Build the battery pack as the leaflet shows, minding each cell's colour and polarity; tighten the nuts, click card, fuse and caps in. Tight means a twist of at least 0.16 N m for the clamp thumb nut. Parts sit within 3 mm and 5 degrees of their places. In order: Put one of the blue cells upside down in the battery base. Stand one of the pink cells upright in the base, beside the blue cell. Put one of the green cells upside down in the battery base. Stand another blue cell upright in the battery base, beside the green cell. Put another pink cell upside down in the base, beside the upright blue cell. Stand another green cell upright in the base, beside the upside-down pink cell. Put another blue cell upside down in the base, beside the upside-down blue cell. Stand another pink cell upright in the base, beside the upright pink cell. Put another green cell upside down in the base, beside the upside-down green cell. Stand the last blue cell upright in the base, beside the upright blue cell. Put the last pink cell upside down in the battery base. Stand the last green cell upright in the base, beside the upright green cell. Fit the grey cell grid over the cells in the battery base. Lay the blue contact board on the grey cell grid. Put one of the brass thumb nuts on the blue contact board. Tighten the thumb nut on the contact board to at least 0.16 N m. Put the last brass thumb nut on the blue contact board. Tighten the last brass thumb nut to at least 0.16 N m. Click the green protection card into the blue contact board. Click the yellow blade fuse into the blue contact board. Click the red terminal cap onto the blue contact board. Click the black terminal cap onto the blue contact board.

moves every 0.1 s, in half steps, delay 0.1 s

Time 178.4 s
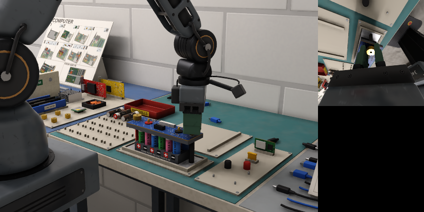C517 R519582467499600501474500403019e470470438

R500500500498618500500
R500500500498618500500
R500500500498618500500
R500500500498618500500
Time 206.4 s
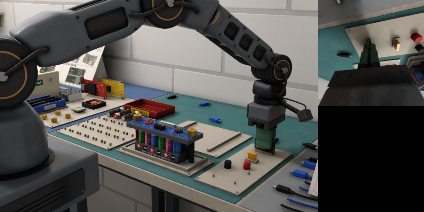C517 R565598483500600500436500423004e498509449

R489424504
R466404513
R442408521
R417420525
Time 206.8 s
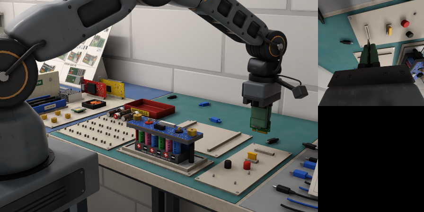C517 R560582485501600500436501423004e494499448

R397438522
R386456514
R381468508
R379476497
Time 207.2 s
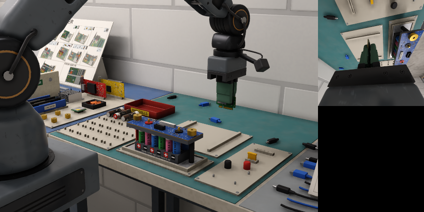C517 R538569489501600500436501423004e479481447

R378482489
R382500479
R391520475
R426542478
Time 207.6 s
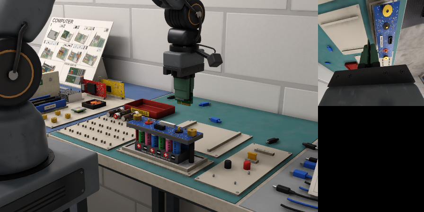C517 R512568486501600500436501423004e463468442

R465552488
R488538496
hold
hold
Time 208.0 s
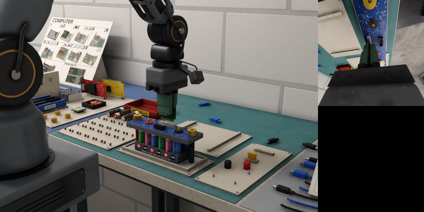C517 R504576484500600500436500423004e461467442

hold
R502502500
R504506501500502500500
R504510501
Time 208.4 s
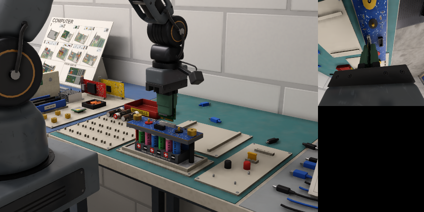C517 R504576484500600500436500423004e461467442

R502514500
R500516500
R500516500
R500520500
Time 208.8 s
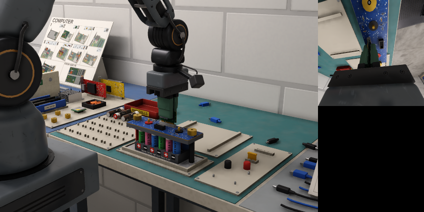C517 R505578484500600500435500424004e462468443

R500520500
hold
hold
R500506500
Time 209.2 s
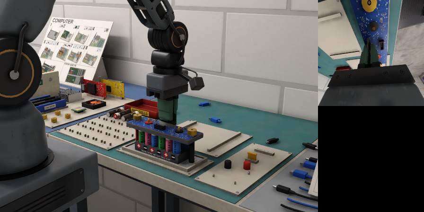C517 R505579484500600500435501424004e463469444

R500500500
R500498500
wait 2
R500498500500500500510
R500500500
hold
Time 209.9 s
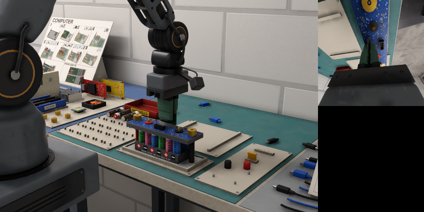C517 R505579484500600500435500424004e462468444

hold
hold
hold
hold
R504468501
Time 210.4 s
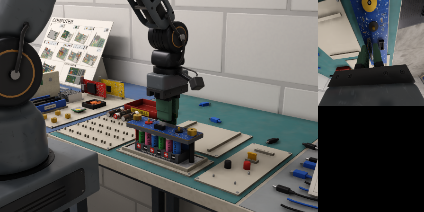C517 R505579484500600500435500424014e462468444

R516438501
R557448501
R597480499500500500503
R619512492
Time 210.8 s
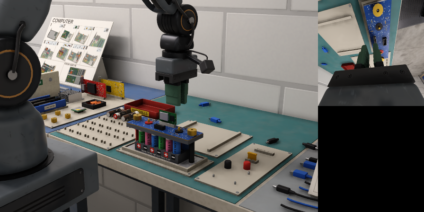C517 R513570484500600500435500424014e461467441

R618530482
R616540472
R613546463
R602558457
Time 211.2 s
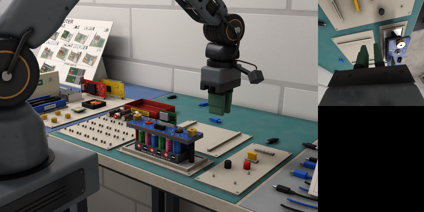C517 R539576479500600500435500424017e477477443

R588570457
R558574469
R527570482
R509542493
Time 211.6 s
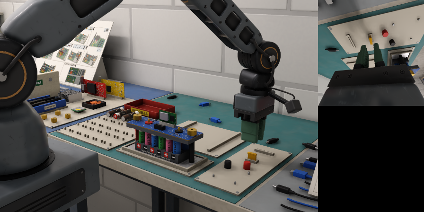C517 R555591471500600500435500424017e491491443

R502514498
hold
R498500502500498500500
hold
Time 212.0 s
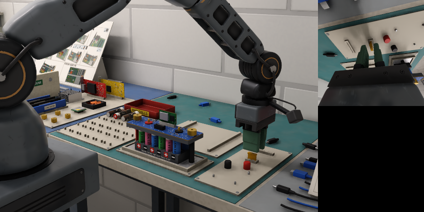C517 R555594471500600500436500424017e493494443

R500500500500500500500
R500502500
R500512500
R498522500500502500500
R498522500
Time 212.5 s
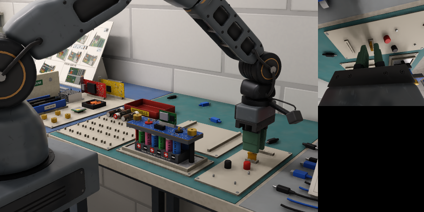C517 R555595471500600500436500423017e494495443

R498516500
R500510500
R500504500500500500483
hold
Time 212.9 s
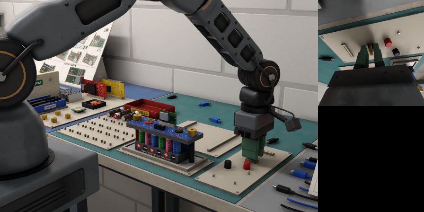C517 R555599471500600500435500424017e495497444

hold
hold
hold
hold
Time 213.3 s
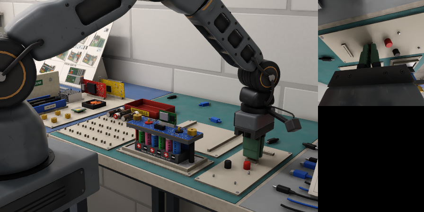C517 R555599471500600500435500424006e495497444

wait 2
R497464504
R491426507
R472402514
R450402522
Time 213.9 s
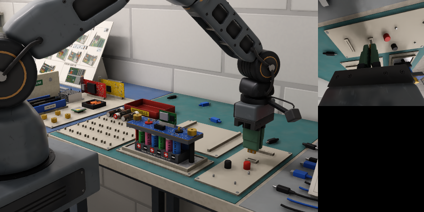C517 R554591472500600500435500424005e492492443

R429410529
R410424530
R397438524
R390450519
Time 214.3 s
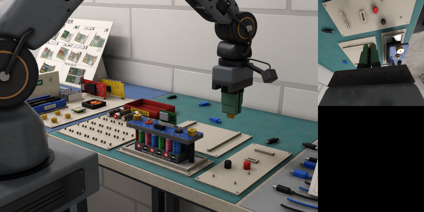C517 R539572477501600500435500424005e478477442

R385464512
R382480504
R388512494
R403542489
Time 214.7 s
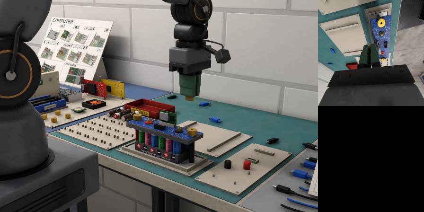C517 R515563480501600500435501424005e460465437

R439562490
R474564496
R492542499
R498514500
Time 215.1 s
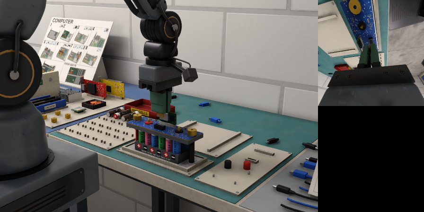C517 R500575479500600500435500424005e458464439

hold
hold
hold
hold
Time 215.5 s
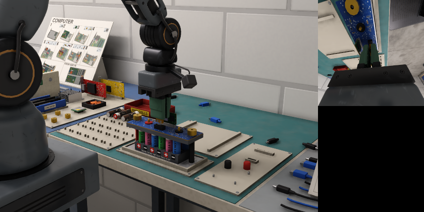C517 R500577479500600500435500424005e458465439

R500502500
R500506502
R500510502
R500514500
R500518500
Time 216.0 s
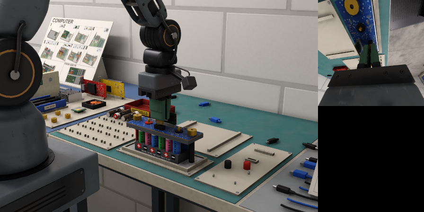C517 R500578479500600500435500424005e459466440

R500524500
R500530500
R500530500
R500526500
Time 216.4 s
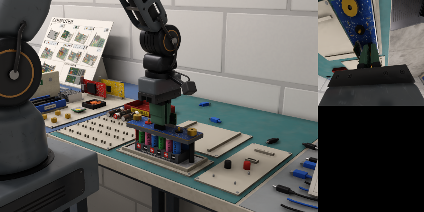C517 R500581479500600500435500424006e460467442

hold
hold
R500512500
R500500500
R500498500
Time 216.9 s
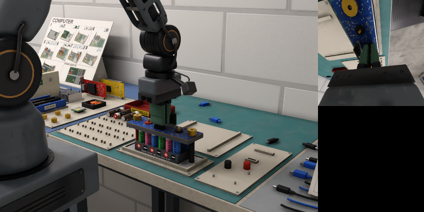C517 R500581479500600500435500424005e460467441

R500496500
hold
hold
R500498500500500500510
R500500500
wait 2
